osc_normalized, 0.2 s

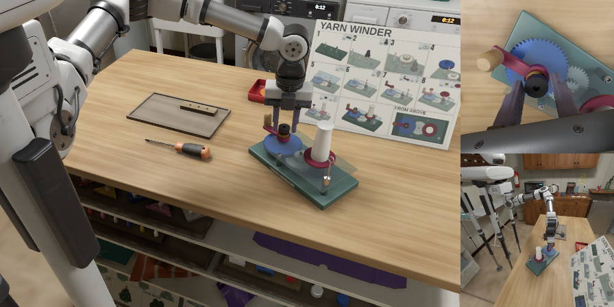R 695 -289 919, 0 0 -100, 24 -97 0, 35. Base. Camera -60 -451 1470, 71 29 -64, 37 -93 -1

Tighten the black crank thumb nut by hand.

[-0.002, 0.000, 0.002, 0.001, -0.003, 0.660, 0.63, 0.000, 0.000, 0.000]
